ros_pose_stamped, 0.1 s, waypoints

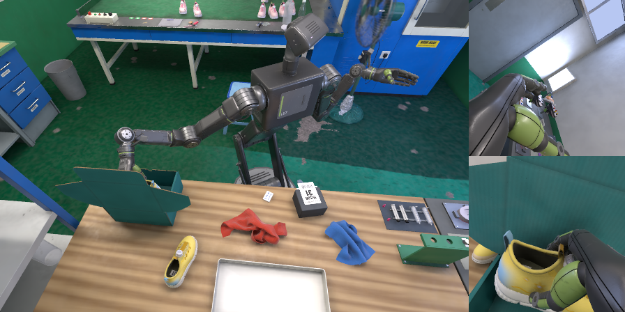R 141 -743 206, 44 20 -87, 77 -58 26, 60, tips 15 7 124, 20 81 125, 4 83 125, -12 86 121, -28 82 109. L 219 507 410, 97 -21 15, -20 -98 -4, 96, tips 15 12 123, 21 -106 124, 4 -106 125, -13 -107 122, -28 -104 102. Base. Camera 776 -607 1045, -58 26 -77, 42 91 0
right_pose: {position: {x: 0.1408, y: -0.7431, z: 0.2060}, orientation: {x: 0.853, y: 0.457, z: 0.250, w: 0.019}}
right_gripper: {position: 0.0599}
right_thumb: {thumb_x: 0.0153, thumb_y: 0.0071, thumb_z: 0.1244}
right_index: {index_x: 0.0203, index_y: 0.0807, index_z: 0.1253}
right_middle: {middle_x: 0.0039, middle_y: 0.0834, middle_z: 0.1254}
right_ring: {ring_x: -0.0122, ring_y: 0.0859, ring_z: 0.1213}
right_little: {little_x: -0.0276, little_y: 0.0823, little_z: 0.1089}
left_pose: {position: {x: 0.2188, y: 0.5069, z: 0.4100}, orientation: {x: 0.648, y: -0.081, z: 0.755, w: 0.066}}
left_gripper: {position: 0.0960}
left_thumb: {thumb_x: 0.0150, thumb_y: 0.0120, thumb_z: 0.1231}
left_index: {index_x: 0.0211, index_y: -0.1056, index_z: 0.1242}
left_middle: {middle_x: 0.0040, middle_y: -0.1062, middle_z: 0.1253}
left_ring: {ring_x: -0.0126, ring_y: -0.1069, ring_z: 0.1215}
left_little: {little_x: -0.0282, little_y: -0.1044, little_z: 0.1022}
base: {forward: 0.0000, left: 0.0000, turn_left: 0.000}

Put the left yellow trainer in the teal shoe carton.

right_pose: {position: {x: 0.1406, y: -0.7433, z: 0.1958}, orientation: {x: 0.853, y: 0.456, z: 0.253, w: 0.022}}
right_gripper: {position: 0.0460}
right_thumb: {thumb_x: 0.0141, thumb_y: 0.0305, thumb_z: 0.1215}
right_index: {index_x: 0.0209, index_y: 0.0712, index_z: 0.1245}
right_middle: {middle_x: 0.0044, middle_y: 0.0757, middle_z: 0.1243}
right_ring: {ring_x: -0.0126, ring_y: 0.0831, ring_z: 0.1215}
right_little: {little_x: -0.0275, little_y: 0.0807, little_z: 0.1090}
left_pose: {position: {x: 0.2184, y: 0.5073, z: 0.4099}, orientation: {x: 0.648, y: -0.081, z: 0.754, w: 0.066}}
base: {forward: -0.0001, left: 0.0001, turn_left: 0.000}
